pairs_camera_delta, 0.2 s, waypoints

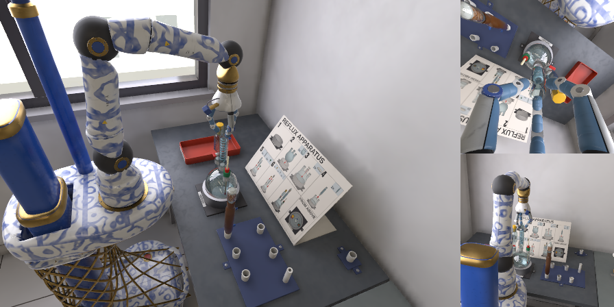R -18 -79 918, -6 76 65, -36 -62 69, 31, tips 0 -24 147, 21 13 147, -20 11 147. Camera 881, 7 -75 -65

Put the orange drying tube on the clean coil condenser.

position x=+0 y=+0 z=+0 rotation rx=+0.3 ry=+0.4 rz=+0.6 grip=+13 thumb thumb_x=+0 thumb_y=-6 thumb_z=+0 index index_x=+5 index_y=+2 index_z=+0 middle middle_x=-6 middle_y=+4 middle_z=+0
